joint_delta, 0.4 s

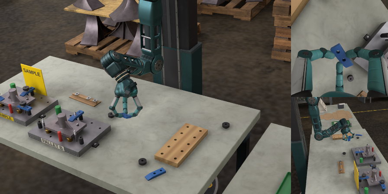R joints 8 -4 127 50 -113 89, 382 55 89, 29 9 -95, 19 -98 -3, 29, tips 0 -22 135, 23 13 136, -18 10 134. Torso joints 751. Base. Camera 1514 1020 1080, -68 -51 -52, -56 82 -8

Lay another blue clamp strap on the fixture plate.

R526573444406496176485t500503498i490493494m504499498 B500500500
